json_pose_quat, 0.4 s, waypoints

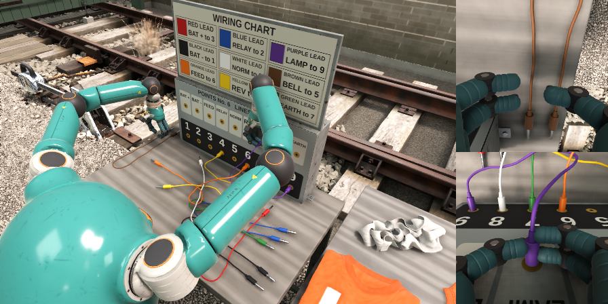R 626 -96 1047, 10 0 -99, -5 100 -1, 5, tips 0 -12 128, 12 9 130, -12 11 131. L 574 397 904, 0 0 -100, 0 100 0, 22, tips 0 20 129, 12 -19 131, -12 -18 130. Base. Camera -141 -547 1705, 62 48 -62, 62 -79 1
{"right": {"position": [0.626, -0.096, 1.047], "rotation": [0.050, -0.025, 0.998, -0.004], "gripper": 0.005, "thumb": [0.000, -0.012, 0.128], "index": [0.012, 0.009, 0.130], "middle": [-0.012, 0.011, 0.131]}, "left": {"position": [0.574, 0.397, 0.904], "rotation": [0.002, 0.002, -1.000, -0.001], "gripper": 0.022, "thumb": [0.000, 0.020, 0.129], "index": [0.012, -0.019, 0.131], "middle": [-0.012, -0.018, 0.130]}, "base": [0.000, 0.000, 0.000]}

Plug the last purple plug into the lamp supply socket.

{"right": {"position": [0.638, -0.096, 1.047], "rotation": [0.058, -0.024, 0.998, -0.002], "gripper": 0.000, "thumb": [0.000, 0.010, 0.111], "index": [0.012, -0.011, 0.117], "middle": [-0.012, -0.010, 0.117]}, "left": {"position": [0.576, 0.397, 0.903], "middle": [-0.012, -0.019, 0.130]}}
